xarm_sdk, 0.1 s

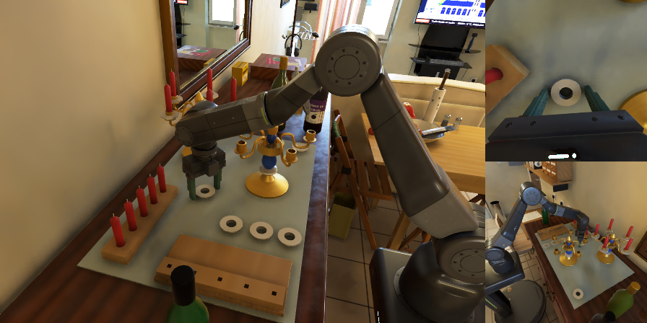R 658 -124 18, 1 0 -100, -60 -80 0, 72. Base. Camera 408 521 563, 18 -82 -54, -97 -25 4
arm.set_servo_cartesian([657.7, -123.7, 18.0, -179.9, -0.3, -36.6])
arm.set_gripper_position(558)
base.move(0.0, 0.0, 0.0)

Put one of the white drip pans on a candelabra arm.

arm.set_servo_cartesian([657.8, -123.5, 17.7, -180.0, -0.3, -36.6])
arm.set_gripper_position(419)
